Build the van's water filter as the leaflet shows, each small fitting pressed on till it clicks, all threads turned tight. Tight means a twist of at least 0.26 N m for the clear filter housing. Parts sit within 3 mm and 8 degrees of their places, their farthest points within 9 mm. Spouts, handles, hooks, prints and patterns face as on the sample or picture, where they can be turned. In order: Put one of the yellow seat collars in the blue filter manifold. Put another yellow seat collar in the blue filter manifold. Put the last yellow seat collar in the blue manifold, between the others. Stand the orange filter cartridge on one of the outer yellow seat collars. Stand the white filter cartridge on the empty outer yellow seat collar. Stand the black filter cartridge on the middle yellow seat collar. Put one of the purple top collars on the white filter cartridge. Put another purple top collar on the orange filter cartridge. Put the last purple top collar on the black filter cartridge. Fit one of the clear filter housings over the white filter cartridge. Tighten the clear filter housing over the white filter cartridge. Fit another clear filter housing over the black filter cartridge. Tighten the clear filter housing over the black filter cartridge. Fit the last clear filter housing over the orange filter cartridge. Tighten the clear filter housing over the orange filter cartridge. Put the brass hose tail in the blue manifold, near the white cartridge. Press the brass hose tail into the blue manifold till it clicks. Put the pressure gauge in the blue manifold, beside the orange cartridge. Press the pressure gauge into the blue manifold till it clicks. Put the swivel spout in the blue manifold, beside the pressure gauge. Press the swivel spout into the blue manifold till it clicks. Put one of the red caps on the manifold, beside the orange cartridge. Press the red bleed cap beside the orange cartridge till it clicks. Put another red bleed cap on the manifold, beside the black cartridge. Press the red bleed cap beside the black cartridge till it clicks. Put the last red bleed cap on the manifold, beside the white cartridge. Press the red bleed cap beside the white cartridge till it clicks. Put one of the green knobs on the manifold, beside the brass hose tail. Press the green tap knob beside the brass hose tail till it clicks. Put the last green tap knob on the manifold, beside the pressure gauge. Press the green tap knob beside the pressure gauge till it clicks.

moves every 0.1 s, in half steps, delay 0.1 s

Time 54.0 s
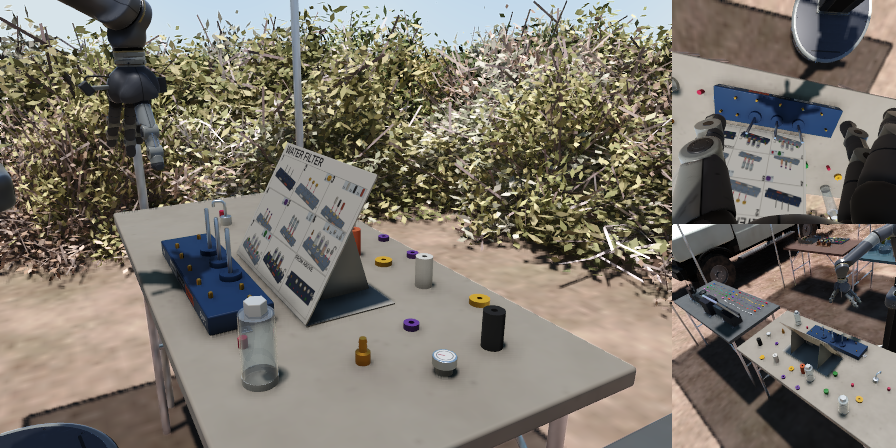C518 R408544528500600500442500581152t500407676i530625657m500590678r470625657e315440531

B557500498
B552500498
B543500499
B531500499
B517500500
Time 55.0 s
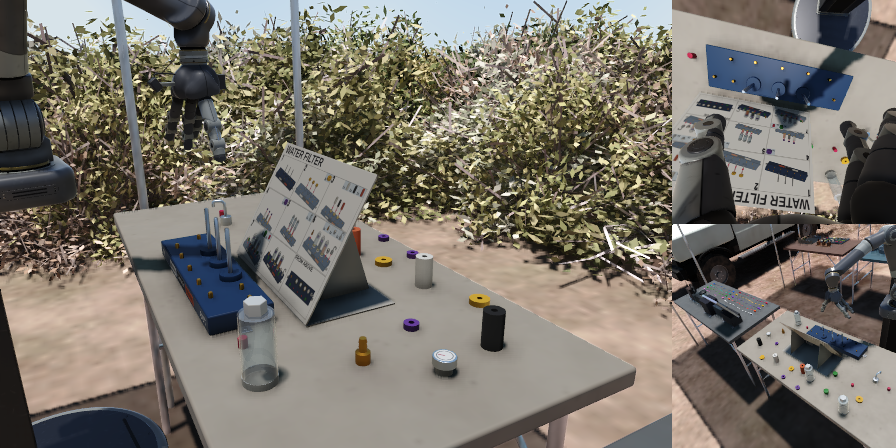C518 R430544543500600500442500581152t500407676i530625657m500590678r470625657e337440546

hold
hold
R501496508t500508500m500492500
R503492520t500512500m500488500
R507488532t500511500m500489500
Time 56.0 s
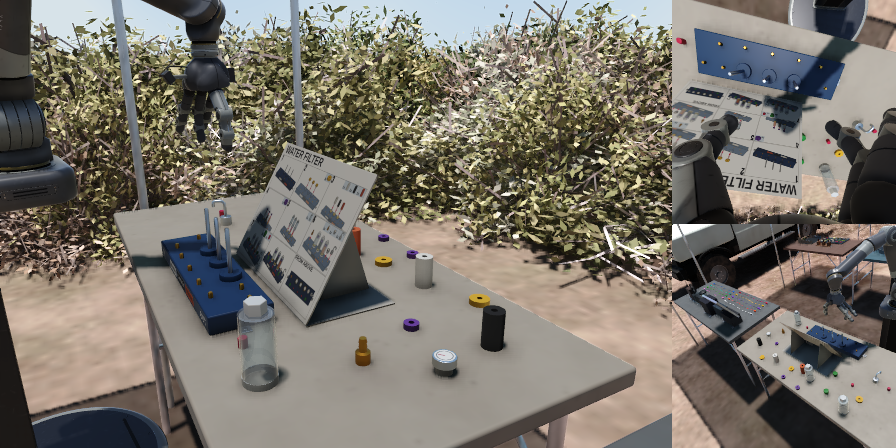C518 R433541560500600500441500581115t500427676i530625657m500565678r470625657e340440549

R517504576t500508500m500487500
R518510579t500508500m500487500
R518514579500498500500t500509500m500488497
R518512579t500509500m500488492
R516512578501498498500t500510500m500487485
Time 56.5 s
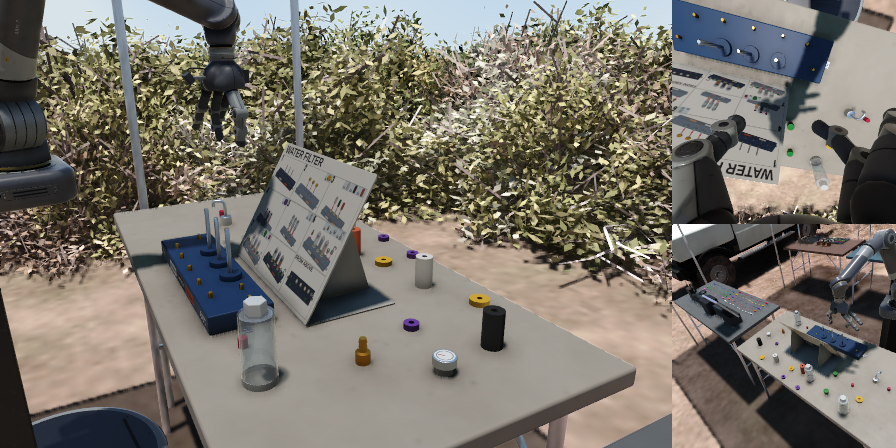C518 R438544581500600499440501580084t500437676i530625657m500544674r470625657e350443550

R516512578503498500500t500510500m500495493
R516512578t500510500m500496493
R519514577501498498500t500510498m500498496
R518514579t500511491e547524514
R516514578500498500500t500512486m500499498
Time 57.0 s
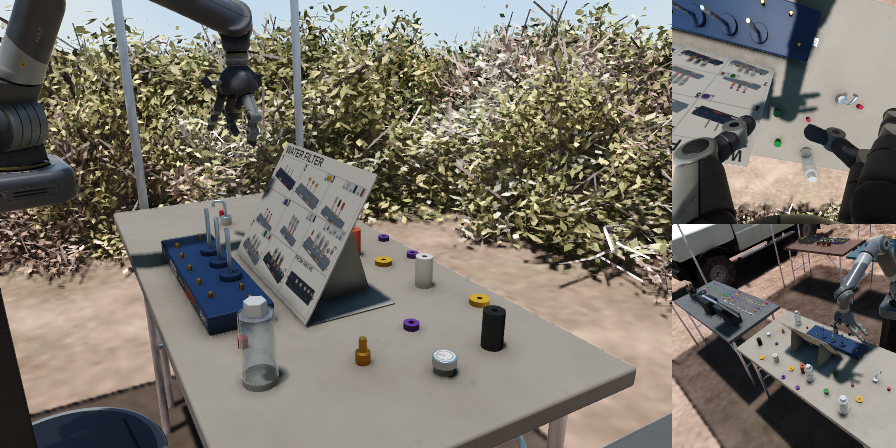C518 R443547603500600500439500579059t500453674i530625657m500535662r470625657e362449554

R517518573t500510488
R517522573501498498500t500508499i500497502m500492497r500497502
R515528569501496498500t500496504i500500499m500500499r500500499
R512536565t500499499i500501499m500502500r500501499
R513544561t500500493
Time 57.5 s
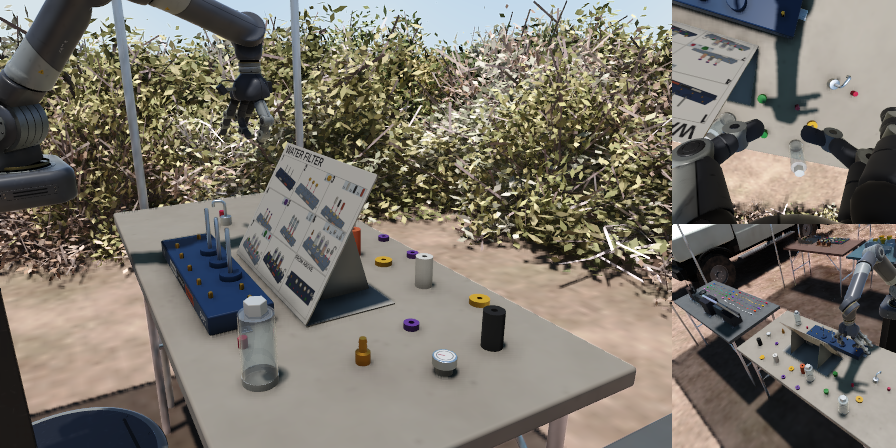C518 R447555623500600499437500578049t500461666i530624657m500533660r470624657e375457562

R514550556t500502493m500502501
R511556554501498498500
R510560551
R511562550
R511562550
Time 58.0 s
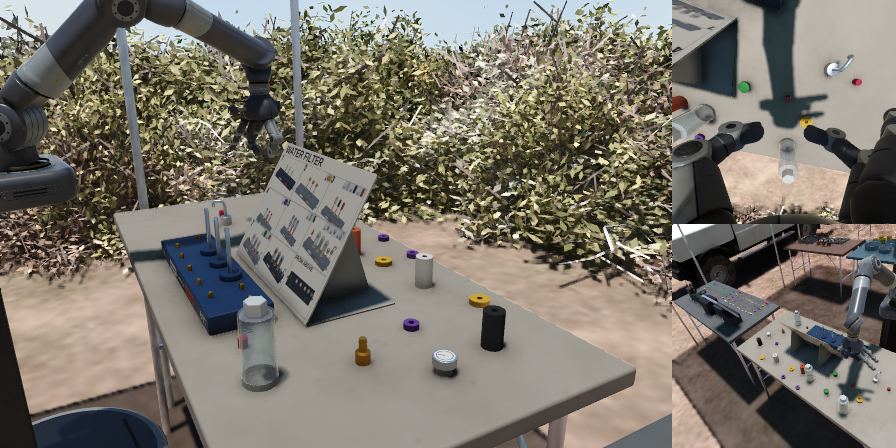C518 R450570638500600499437500577049t500463659i530625657m500535661r470625657e386468572

R511562550501498498500
R511562550
R511562550
R511562550
R511562550501498498500e526554533
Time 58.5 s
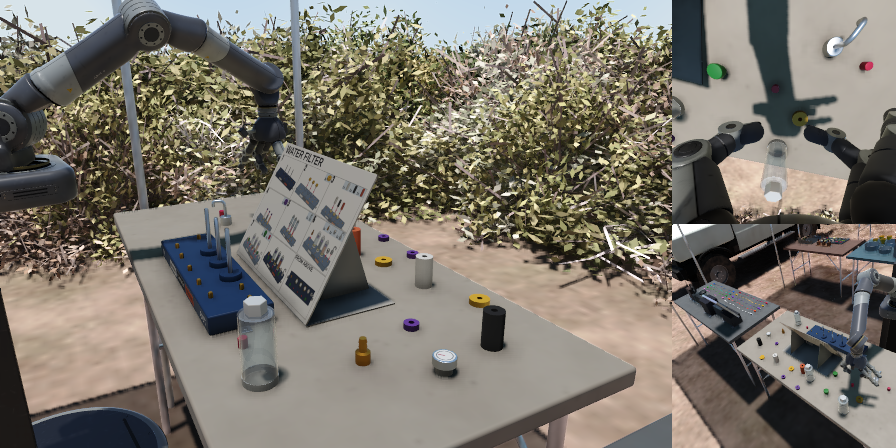C518 R454588652500600499436500577049t500463659i530625657m500535661r470625657e394481583

R510560549
R509556546
R509552543501498498500
R506544536
R506536529
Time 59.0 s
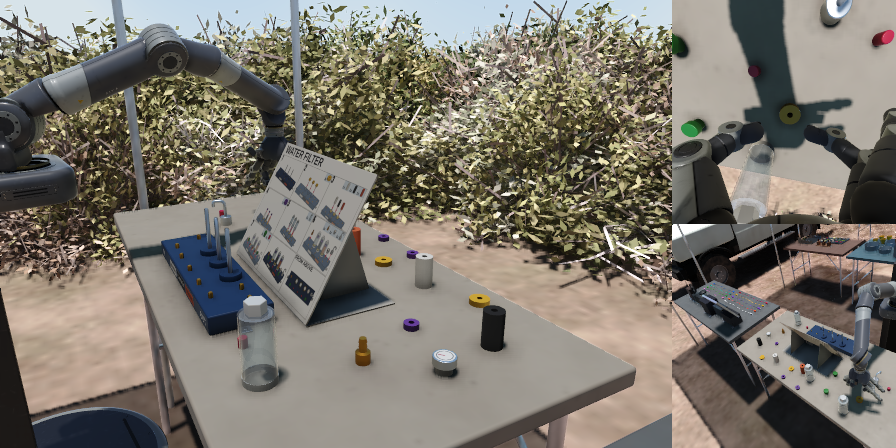C518 R456603664500600500435500576049t500463659i530625657m500535661r470625657e399496594

R505526521
R504520515
hold
hold
hold
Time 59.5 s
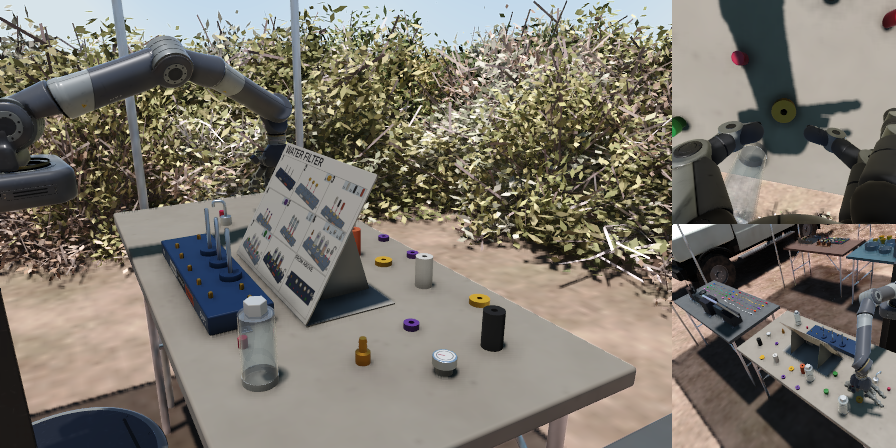C518 R457608668500600500435500576049t500463659i530625657m500535661r470625657e399500597

R500500500
R500504500
R498518499
R497532498
R498540499
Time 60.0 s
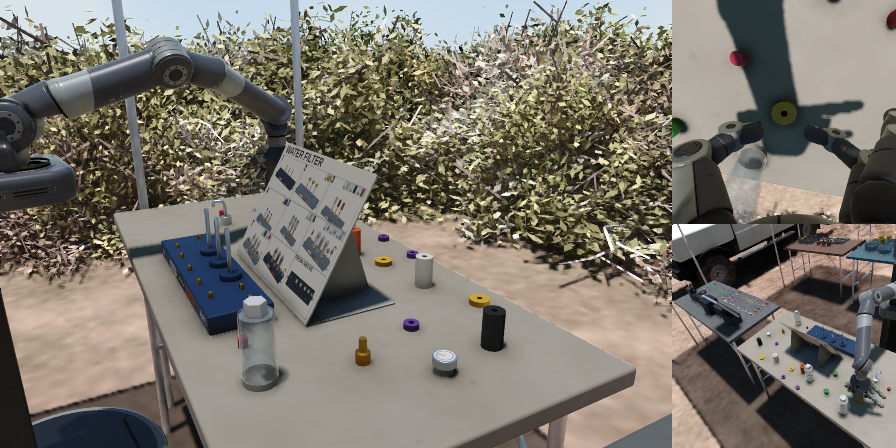C518 R457611667500600500435500576049t500463659i530625657m500535661r470625657e400502598

R500540500
R500526500
hold
R500498500
hold
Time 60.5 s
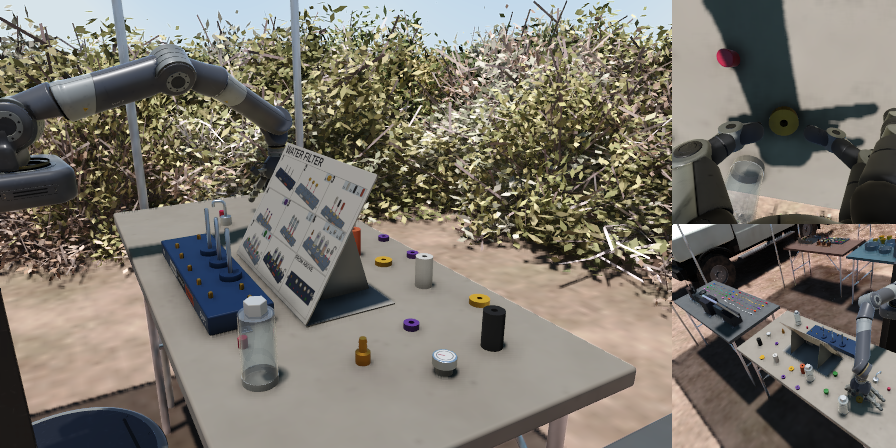C518 R457617668500600500435500576049t500463659i530625657m500535661r470625657e400505598

R500502500
R500510500
R501520498
R501526498
R500524500
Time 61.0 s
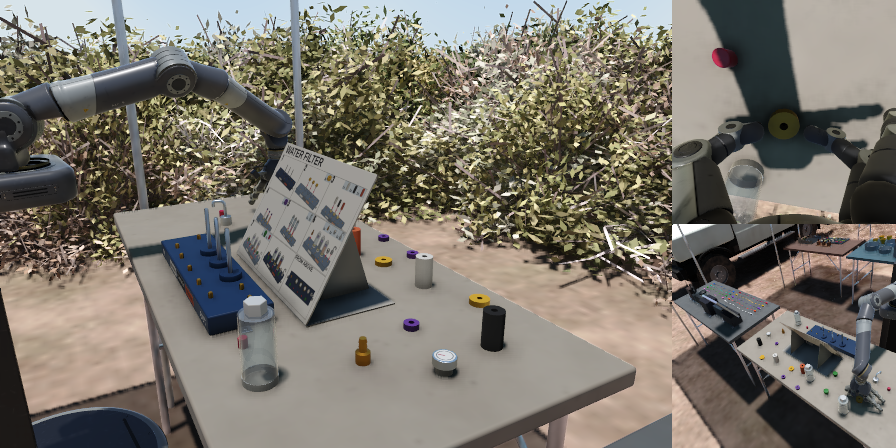C518 R457621668500600500435500576049t500463659i530625657m500535661r470625657e401507599

R500518500
R500512500
R500508500
Rt500500501
hold
hold
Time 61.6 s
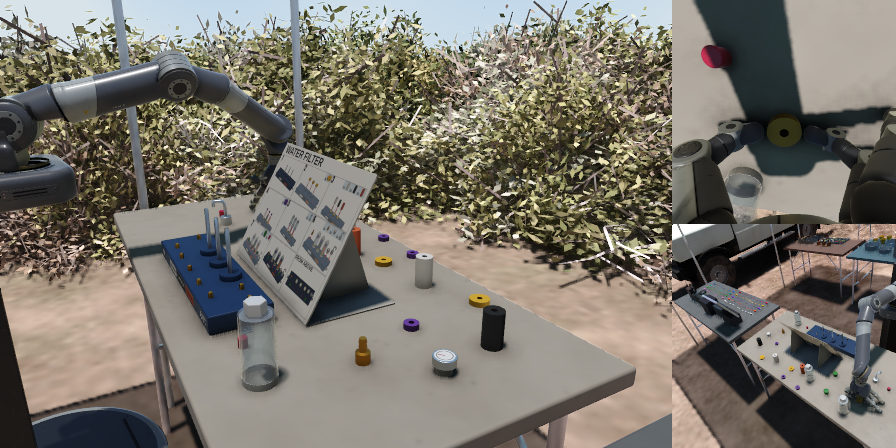C518 R457623668501600500435500576049t500463659i530625657m500535661r470625657e401509599

Rt500507499m500492499
Rt500501500m500498499
Rt500503498i500495504m500493497r500495504
Rt500508497i500493506m500488496r500493506
R497494500t500509497i500493506m500487496r500493506
R497482500i500492506r500492506
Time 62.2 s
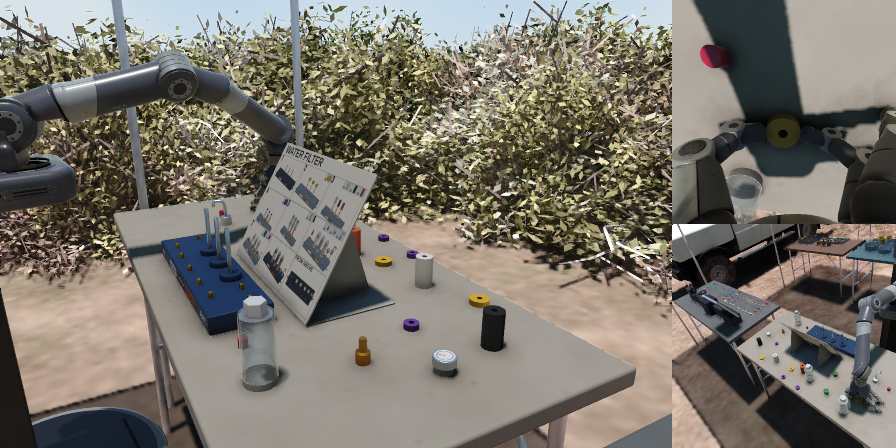C518 R457624668500600500435500576036t500467657i530621660m500527658r470621660e401509599

R499466494t500508498i500492506r500492506
R496450485500502500500i500492506r500492506e499464477
R494438471500506500500i500492505r500492505
R487436456499510502500i500492505r500492505
R481442440499514502500i500492505m500489496r500492505
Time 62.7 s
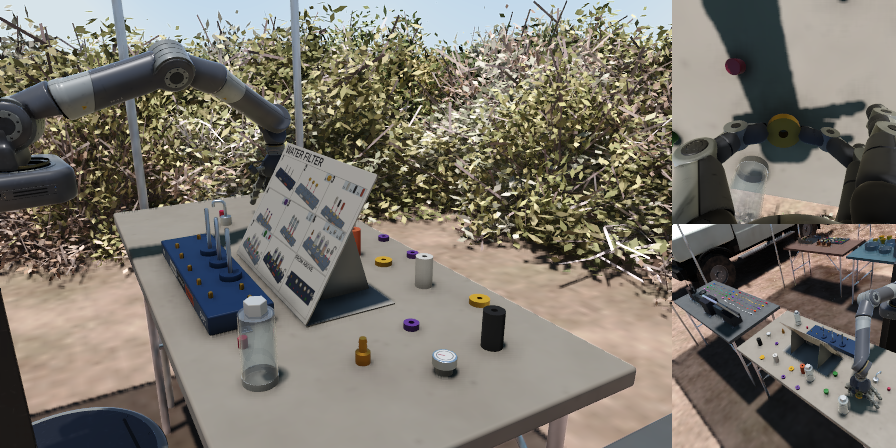C518 R456611663501600500437500578036t500469658i530608669m500528659r470608669e400497592

R477452429502516501500i500492505r500492505
R477456422502518501500i500492504r500492504
R477458422499518502500
R476460424499518502500
R474464423499518502500i500497501r500497501
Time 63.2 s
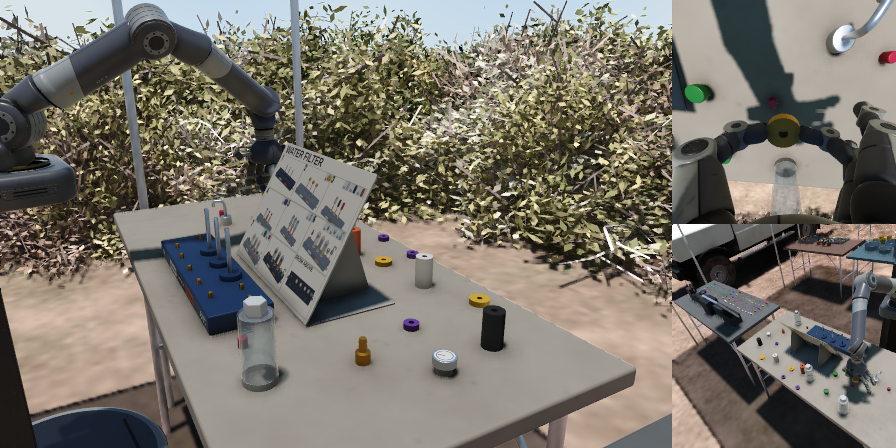C518 R449599643501600501451500587036t500469658i530597675m500528659r470597675e393478575

R475466418499518502500
R476470417499518502500
R476474419499518502500e467460447
R475476418499518502500
R475476418499518502500
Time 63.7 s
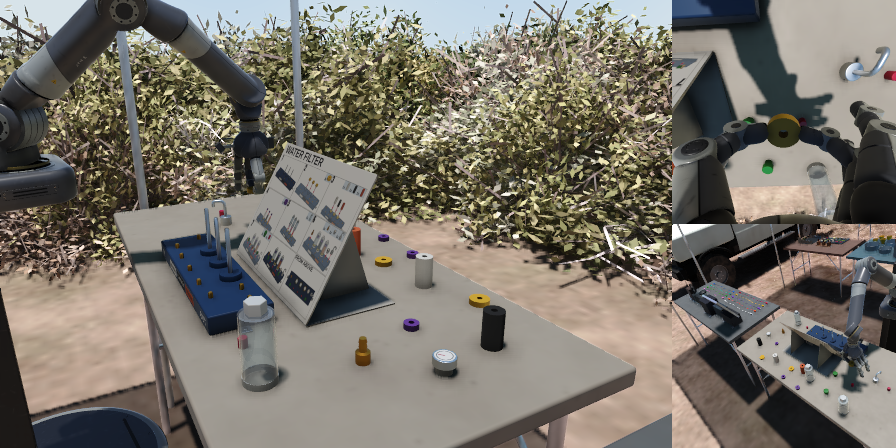C518 R442590620501600500466500594036t500469658i530595676m500528659r470595676e383464561

R475474418499520502500
R475474418499520502500
R476476417499518502500
R476476417499518502500
R475476418499518502500
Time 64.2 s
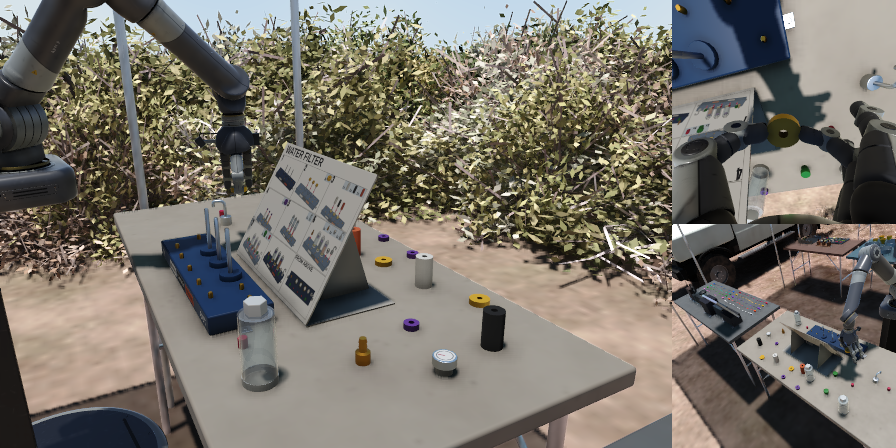C518 R435583597501600500484500599036t500469658i530595676m500528659r470595676e369453551

R474476420500518500500
R475478418500518500500
R475482418499520502500
R475490418499520502500
R477502425499516502500
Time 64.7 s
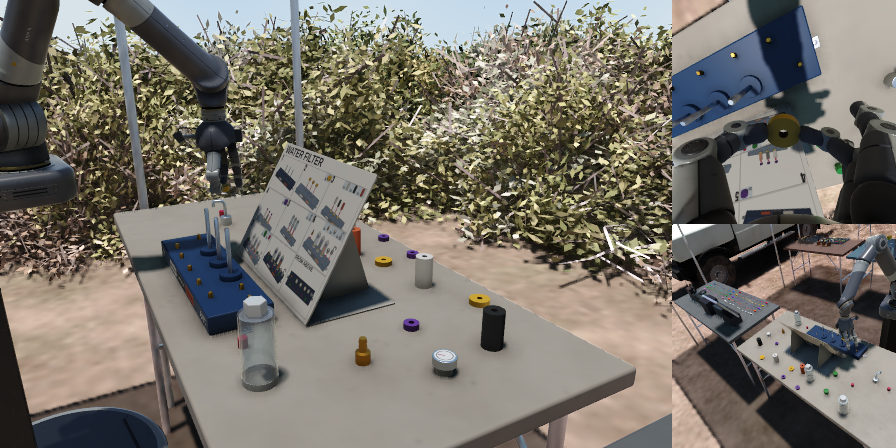C518 R428577575501600500503500600036t500469658i530595676m500528659r470595676e355446546

R480512434499514502500
R485516448499512502500e491502479
R490514466500508500500e496504482
R494510481500504500500
hold
